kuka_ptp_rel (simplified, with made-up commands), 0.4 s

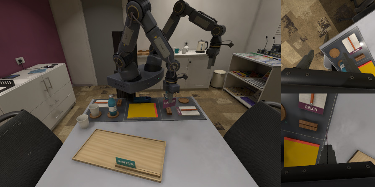R joints -5 39 0 115 -38 34 -21, 410 -166 162, 0 0 -100, 86 -50 0, 0. L joints -21 34 -23 85 -8 63 6, 519 203 312, 0 0 -100, 0 -100 0, 76. Torso joints 590. Base. Camera 736 -811 581, -58 67 -46, 76 64 -3

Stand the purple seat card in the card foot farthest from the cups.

R: PTP_REL {A1 -3.99, A2 5.70, A3 3.63, A4 2.47, A5 -9.71, A6 -2.59, A7 -11.54}
